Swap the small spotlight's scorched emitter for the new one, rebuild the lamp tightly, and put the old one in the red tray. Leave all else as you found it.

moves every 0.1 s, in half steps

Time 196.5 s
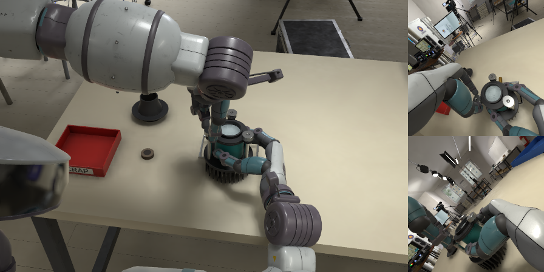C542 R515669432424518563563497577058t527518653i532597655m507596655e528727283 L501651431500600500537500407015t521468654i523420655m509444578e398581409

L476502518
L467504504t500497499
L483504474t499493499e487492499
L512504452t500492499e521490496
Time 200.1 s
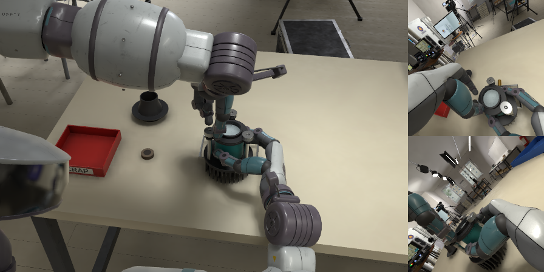C542 R515669432424518563563497577058t527518653i532597655m507596655e528727283 L503651433500600500538500407017t525471654i523421655m509446592e400581409

L460504494t498495499i499498500e456492501
L462504493t495492498
R501520504 L482504476t495490498
L512504455t498490498
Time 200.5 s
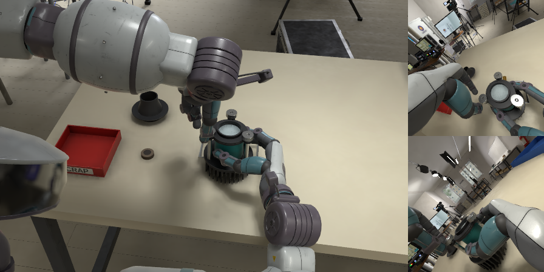C542 R515669432424518563563497577058t527518653i532597655m507596655e528727283 L497652428500600500538500407012t520464653i523419655m509446592e394580409

L531502469t500496499
L537502500t501501500
L537504520t501503501e533496496
L538504521
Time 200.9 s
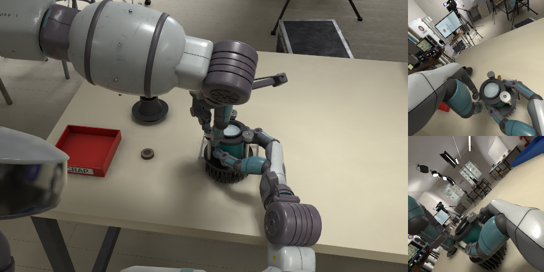C542 R515669432424518563563497577058t527518653i532597655m507596655e528727283 L504652427499600500538500407014t521464653i522414655m509446592e400580409

L518502533i501506499
L493502547i501507499
L473502535i501507499
L466504508i500501500
